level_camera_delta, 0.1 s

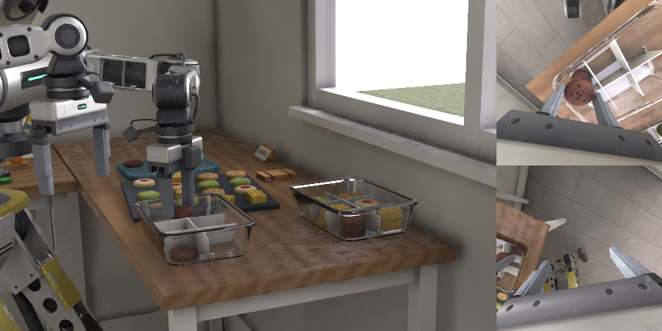R -264 268 1116, 1 100 0, -50 0 -86, 110. L -137 384 1348, 0 100 0, 49 0 87, 53. Base. Camera 1268, -1 22 97, 100 3 0

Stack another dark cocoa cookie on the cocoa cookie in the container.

R500500500 L503507499499500500499 B500500500
